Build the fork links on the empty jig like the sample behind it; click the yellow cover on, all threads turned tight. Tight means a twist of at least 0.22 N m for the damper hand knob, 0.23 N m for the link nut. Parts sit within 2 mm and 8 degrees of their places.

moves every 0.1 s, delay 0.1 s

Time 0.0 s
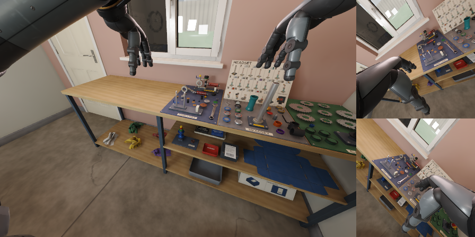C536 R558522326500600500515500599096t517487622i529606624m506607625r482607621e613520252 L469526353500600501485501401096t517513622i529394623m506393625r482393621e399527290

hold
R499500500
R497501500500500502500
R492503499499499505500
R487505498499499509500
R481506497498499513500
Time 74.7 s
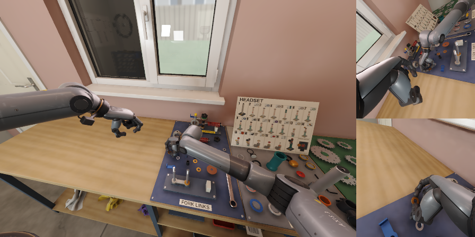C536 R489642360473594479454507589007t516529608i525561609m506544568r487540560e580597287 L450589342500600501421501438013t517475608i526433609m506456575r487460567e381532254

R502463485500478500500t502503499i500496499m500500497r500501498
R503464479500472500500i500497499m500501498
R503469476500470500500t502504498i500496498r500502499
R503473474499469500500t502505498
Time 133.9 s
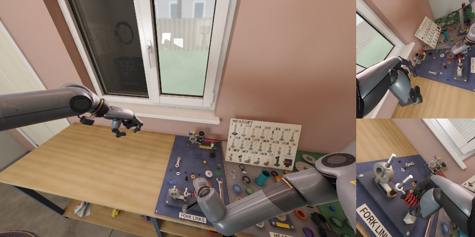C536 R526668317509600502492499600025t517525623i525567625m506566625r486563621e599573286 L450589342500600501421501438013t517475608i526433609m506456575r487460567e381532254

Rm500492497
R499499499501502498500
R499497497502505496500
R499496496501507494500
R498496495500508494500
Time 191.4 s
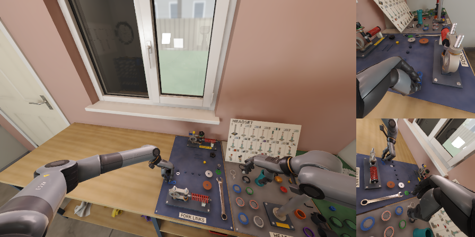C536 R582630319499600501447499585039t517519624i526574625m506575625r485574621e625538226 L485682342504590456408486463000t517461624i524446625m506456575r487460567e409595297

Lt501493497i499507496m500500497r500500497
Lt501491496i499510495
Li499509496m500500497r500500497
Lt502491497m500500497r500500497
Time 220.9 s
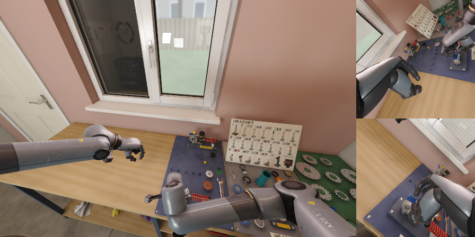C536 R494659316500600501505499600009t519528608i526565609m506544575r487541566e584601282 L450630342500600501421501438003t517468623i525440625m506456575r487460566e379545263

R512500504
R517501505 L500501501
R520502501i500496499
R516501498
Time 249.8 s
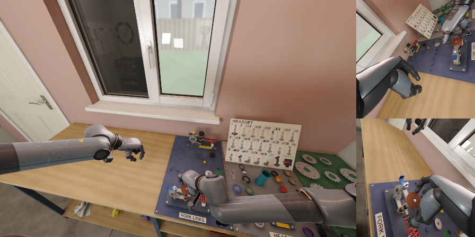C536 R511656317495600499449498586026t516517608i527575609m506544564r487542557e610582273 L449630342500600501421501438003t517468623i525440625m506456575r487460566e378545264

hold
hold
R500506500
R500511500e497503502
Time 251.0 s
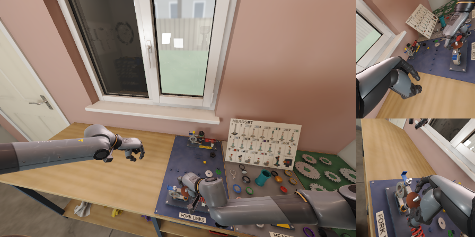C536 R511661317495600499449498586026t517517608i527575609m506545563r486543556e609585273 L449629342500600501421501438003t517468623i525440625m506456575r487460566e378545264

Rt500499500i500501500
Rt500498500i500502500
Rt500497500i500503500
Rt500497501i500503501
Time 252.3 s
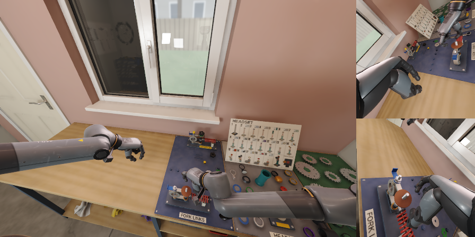C536 R518659324495600500451498587028t517516609i527577609m506544575r487540566e611580272 L449629342500600501421501438003t517468623i525440625m506456575r487460566e378545264

R539516536500506498500
R538519535501506498500e500499500
R536521534501506498500
R534524532501506499500m500500499
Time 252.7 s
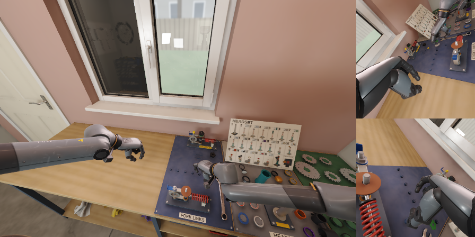C536 R536667341498600500460499592028t518516608i527577609m506544575r487540566e612579271 L449629342500600501421501438003t517468623i525440625m506456575r487460566e378545264

R530528527500505499500
R524529522500503499500
R516525514501502499500
R507520506
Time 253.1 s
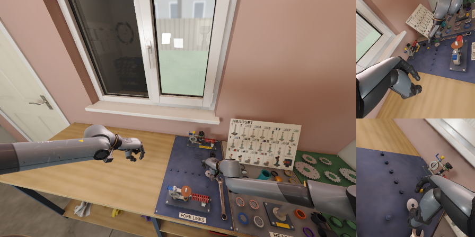C536 R548678352499600500465500594028t518516608i527577609m506544575r487540566e609585272 L449630342500600501421501438003t517468623i525440625m506456575r487460566e378545264

R502511502
R501504500
hold
hold
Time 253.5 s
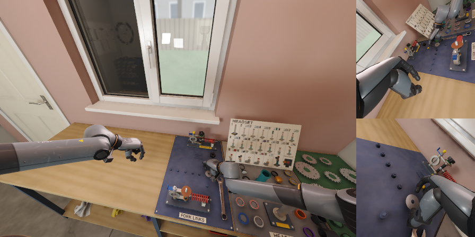C536 R550682353499600501466499594028t518516608i527577609m506544575r487540566e608588272 L449630342500600501421501438003t517468623i525440625m506456575r487460566e378545264

R500502500
R500505499
R500505499
R500504500
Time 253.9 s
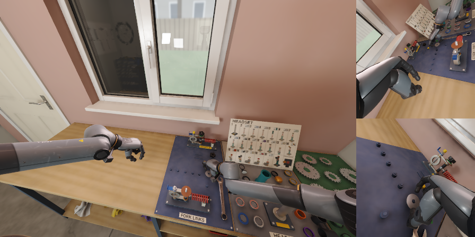C536 R549683353500600501466499594028t518516608i527577609m506544575r487540566e608589271 L449630342500600501421501438003t517468623i525440625m506456575r487460566e378545264

R500502500
hold
hold
Rt500503500i500497500
Rt500505500i500495500
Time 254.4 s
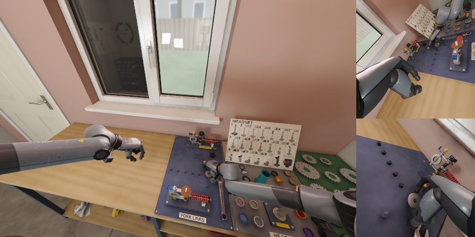C536 R549685353500600501466499594028t518516608i527577609m506544575r487540566e607590271 L449630342500600501421501438003t517468623i525440625m506456575r487460566e378545264

Ri500495500
Rt500504500i500494500
Rt500500499i500498499
Rt500502499i500496498m500500498r500500499
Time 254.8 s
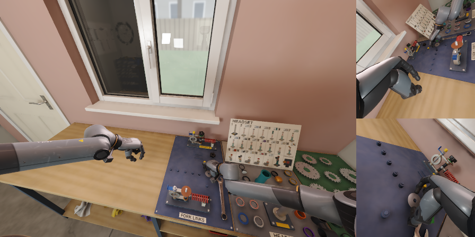C536 R549684353499600501466499594022t517519608i526572610m506544575r487540566e607589271 L449630342500600501421501438003t517468623i525440625m506456575r487460566e378545264

Rt500503499m500500497r500500497
Rt501504500i500496499m500500497
Rm500500497r500500497
Rm500500497r500500497
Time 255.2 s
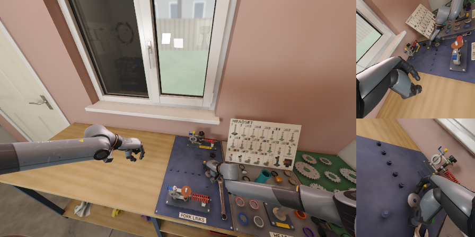C536 R549684353499600501466499594022t517519608i526572609m506544572r487540564e607589271 L449630342500600501421501438003t517468623i525440625m506456575r487460566e378545264

Rr500501498
R500499500
R499491498
R496482496500499500500e506484502
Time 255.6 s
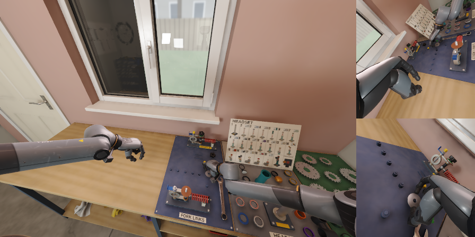C536 R549683352499600501466499594022t518519608i526572609m506544569r487541561e608588271 L449630342500600501421501438003t517468623i525440625m506456575r487460566e378545264

R487474489500497500500
R479469481500495500500
R473467476500492500500
R471468474500491500500
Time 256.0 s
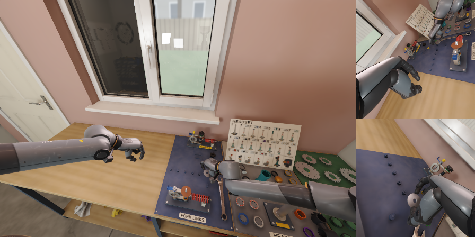C536 R543673347499600501461499592022t518519608i526572609m506544569r487541561e611582271 L449630342500600501421501438003t517468623i525440625m506456575r487460566e378545264

R470470472499490500500
R469472471499489500500
R468473471500489500500e500485505
R467475471500490500500e498486507
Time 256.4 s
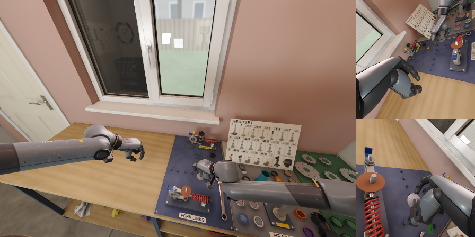C536 R530660335499600501447499585022t518519608i526572609m506544569r487541561e613575271 L449630342500600501421501438003t517468623i525440625m506456575r487460566e378545264

R467478471500491500500e496491508
R467482471500492500500e494496509
R472490474499495500500
R478497480499497500500
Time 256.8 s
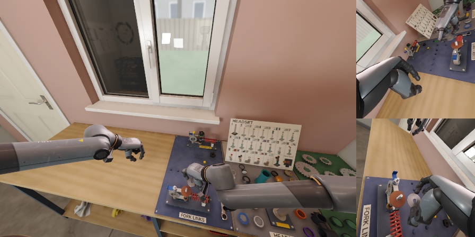C536 R516651322500600502437499578022t518519608i526572609m506544569r487541561e612571274 L449629342500600501421501438003t517468623i525440625m506456575r487460566e378545264

R486505487
R493510493
R498507497
R499503499
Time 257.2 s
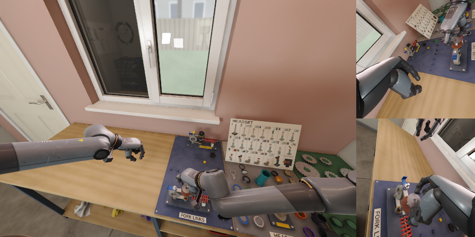C536 R511653317500600501436499577022t518519608i526572609m506544569r487541561e609575276 L449629342500600501421501438003t517468623i525440625m506456575r487460566e378545264

hold
R500500500
R500500500500500501500t500504499m500500499r500500499
R501501501498500503500
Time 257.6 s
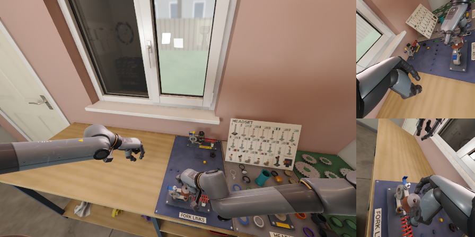C536 R511654317500600501436499577022t518519608i526572609m506544569r487541561e609575276 L449629342500600501421501438003t517468623i525440625m506456575r487460566e378545264

R501502501497500504500
R500503501
R500503500499500501500
R500503500
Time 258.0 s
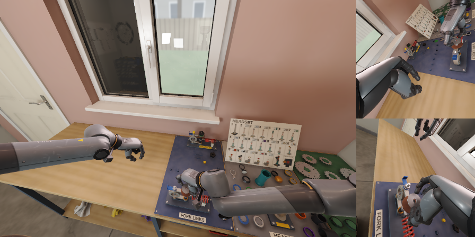C536 R510655317496600498436499577022t517519608i526572609m506544568r487541560e609576275 L449629342500600501421501438003t517468623i525440625m506456575r487460566e378545264

R500504500
hold
R500500500
hold
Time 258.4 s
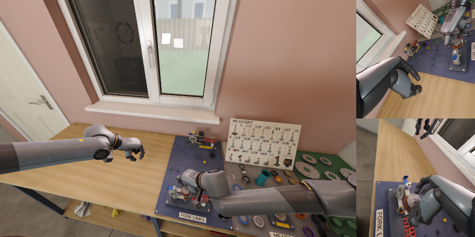C536 R510656317495600497436499577022t517519608i526572609m506544568r487541560e609576275 L449629342500600501421501438003t517468623i525440625m506456575r487460566e378545264

hold
R500499500
hold
hold
hold
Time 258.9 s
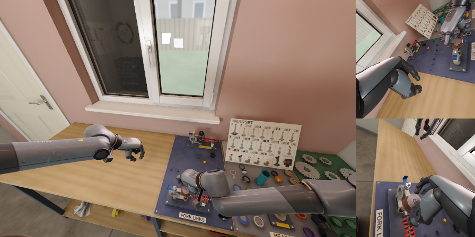C536 R510655317495600497436499577022t517519608i526572609m506544568r487541560e610576275 L449629342500600501421501438003t517468623i525440625m506456575r487460566e378545264

R500500500500500499500
R500501500
R500502500
R500503500
R500503500
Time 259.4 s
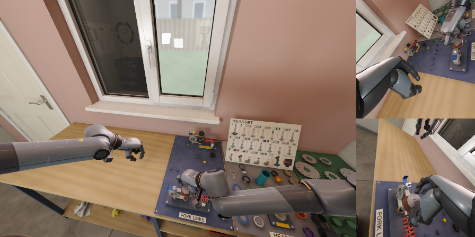C536 R511656318496600498436499577022t517519608i526572609m506544568r487541560e609576276 L449629342500600501421501438003t517468623i525440625m506456575r487460566e378545264

R500502500
hold
hold
hold
R500504500
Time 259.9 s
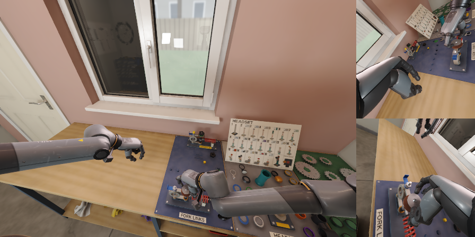C536 R511656317496600497436500577022t517519608i526572609m506544568r487541560e609577276 L449629342500600501421501438003t517468623i525440625m506456575r487460566e378545264

R500509500
R500510500
R500509500
hold
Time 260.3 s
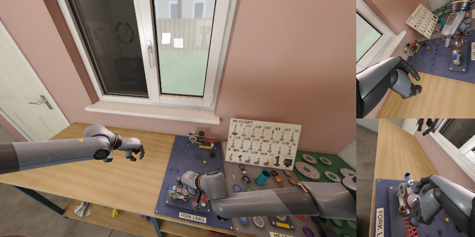C536 R511660317496600497436500577022t517519608i526572609m506544568r487541560e608580275 L449629342500600501421501438003t517468623i525440625m506456575r487460566e378545264

hold
R500501500
hold
Rt501503499i500497499
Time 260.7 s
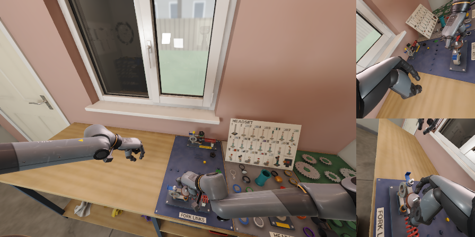C536 R511660317496600497436499577022t517519608i526572609m506544568r487541560e608580275 L449629342500600501421501438003t517468623i525440625m506456575r487460566e378545264

Rt500501500i500499500
Rt500499500i500501500
Rt500498500
Rt500497500i500503500
Rt500497500i500504500
Rt500496500i500504500
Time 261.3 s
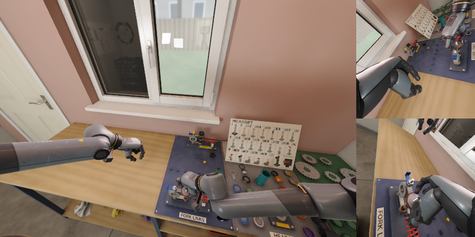C536 R511660317496600497436499577024t517518608i526573609m506544568r487541560e609580275 L449629342500600501421501438003t517468623i525440625m506456575r487460566e378545264

Rt500497501i500504501
R501500500i500502500
R503496503m500500501r500500501
R507492508t500502499i500497499m500500507r500499506
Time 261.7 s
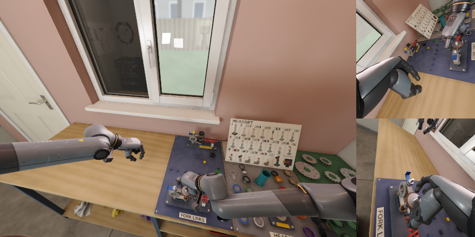C536 R511661317496600497436500577029t517514608i527577609m506544568r487541560e609580275 L449629342500600501421501438003t517468623i525440625m506456575r487460566e378545264

R515495517t500505499i499495500
R522501524
R529506530t500505500
R533510533t500502500i500498499m500500499
